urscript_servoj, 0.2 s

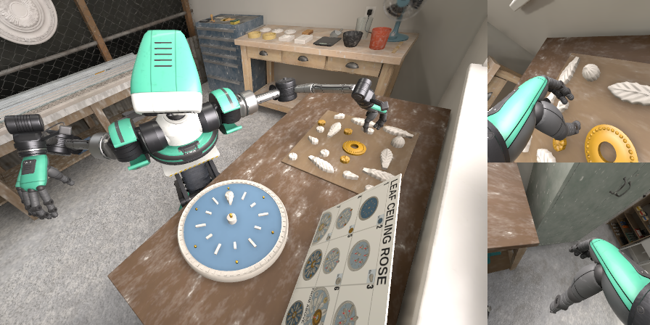R joints 112 129 -41 136 109 -95 33, 284 -414 1021, -2 2 -100, 93 -36 -2, 96, tips 15 -12 123, 21 106 124, 4 107 126, -12 107 121, -28 104 102. L joints 104 93 -72 77 54 -87 62, 438 736 888, 0 -1 -100, -13 -99 1, 42, tips 15 -18 124, 24 -75 125, 6 -75 125, -10 -40 66, -21 -39 60. Torso joints 106. Base. Camera 919 -79 1486, -68 28 -68, 46 88 -10
servoj([1.9506, 2.2492, -0.7140, 2.3782, 1.9003, -1.6564, 0.5767]) # right
rq_move(0) # right
set_thumb([0.015, -0.012, 0.123]) # right
set_index([0.021, 0.106, 0.124]) # right
set_middle([0.004, 0.107, 0.126]) # right
set_ring([-0.012, 0.107, 0.121]) # right
set_little([-0.028, 0.104, 0.102]) # right
servoj([1.8177, 1.6315, -1.2565, 1.3382, 0.9500, -1.5102, 1.0889]) # left
rq_move(144) # left
set_thumb([0.015, -0.018, 0.124]) # left
set_index([0.024, -0.075, 0.125]) # left
set_middle([0.006, -0.075, 0.125]) # left
set_ring([-0.010, -0.040, 0.066]) # left
set_little([-0.021, -0.039, 0.060]) # left
set_torso([0.106])
set_base([0.000, 0.000, 0.0000])

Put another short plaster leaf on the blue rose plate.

set_little([-0.028, 0.104, 0.103]) # right
servoj([1.8112, 1.5846, -1.2369, 1.1986, 0.8922, -1.5477, 1.1434]) # left
rq_move(143) # left
set_little([-0.021, -0.040, 0.059]) # left
